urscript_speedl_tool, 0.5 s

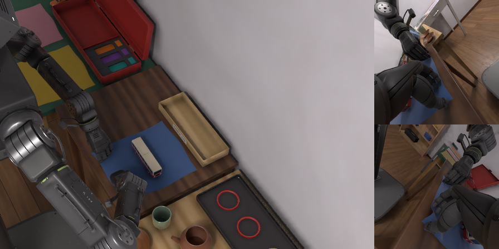R -145 1560 942, 5 100 6, -49 -3 87, 31, tips 13 6 104, 18 54 106, 3 45 105, -10 45 103, -24 46 92. L -225 1561 1075, 8 100 2, -54 2 84, 33, tips 12 -5 104, 17 -55 105, 3 -46 105, -11 -43 103, -23 -49 92. Base. Camera 2373, 4 79 62, 100 -5 0

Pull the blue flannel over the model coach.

speedl(in_tool([-0.001, 0.013, 0.001, 0.00, 0.00, 0.00]), a=5) # right
rq_move(187) # right
set_thumb([0.000, 0.000, 0.000]) # right
set_index([0.000, -0.018, -0.001]) # right
set_middle([0.000, -0.009, 0.000]) # right
set_ring([0.000, -0.009, -0.002]) # right
set_little([0.000, -0.008, 0.000]) # right
speedl(in_tool([-0.001, -0.012, 0.002, 0.00, 0.00, 0.00]), a=5) # left
rq_move(181) # left
set_thumb([0.000, 0.000, 0.000]) # left
set_index([0.000, 0.015, 0.000]) # left
set_middle([0.000, 0.013, -0.001]) # left
set_ring([0.002, 0.005, -0.001]) # left
set_little([-0.001, 0.015, 0.000]) # left
set_base([0.000, 0.000, 0.000])
